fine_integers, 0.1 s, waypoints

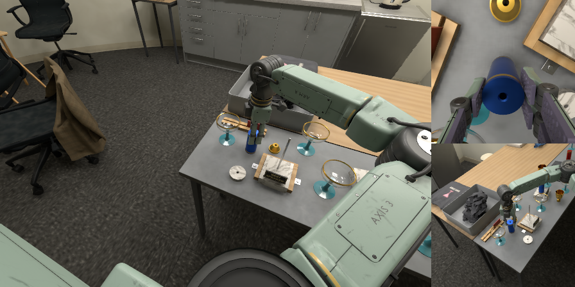R 731 117 845, 0 0 -100, -88 -47 0, 40. Base. Camera 228 34 1338, 61 29 -74, 43 -90 0
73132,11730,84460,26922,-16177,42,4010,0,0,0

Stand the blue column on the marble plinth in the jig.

73132,11730,86460,26916,-16184,49,77,-5,-42,6
